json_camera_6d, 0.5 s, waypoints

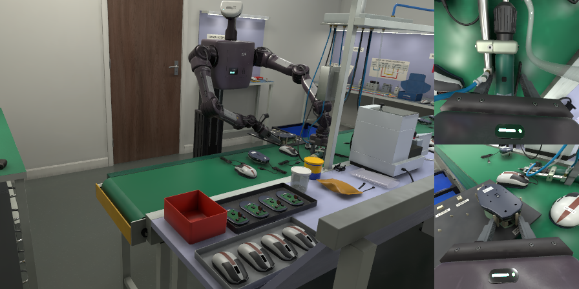R 370 -31 2101, 84 52 15, -2 31 -95, 49. L 549 70 1874, -8 95 29, 79 24 -57, 61. Base. Camera 642, 6 -95 -32
{"right": {"position": [0.370, -0.031, 2.101], "rotation": [0.544, -0.796, -0.266, -0.019, 0.306, -0.952], "gripper": 0.049}, "left": {"position": [0.549, 0.070, 1.874], "rotation": [0.613, -0.187, 0.767, 0.786, 0.241, -0.569], "gripper": 0.061}, "base": [0.000, 0.000, 0.000]}

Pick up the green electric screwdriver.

{"right": {"position": [0.369, -0.030, 2.100], "rotation": [0.548, -0.789, -0.279, -0.023, 0.319, -0.947], "gripper": 0.040}, "left": {"position": [0.550, 0.071, 1.874], "rotation": [0.619, -0.185, 0.763, 0.781, 0.244, -0.574], "gripper": 0.055}, "base": [0.000, 0.000, 0.000]}
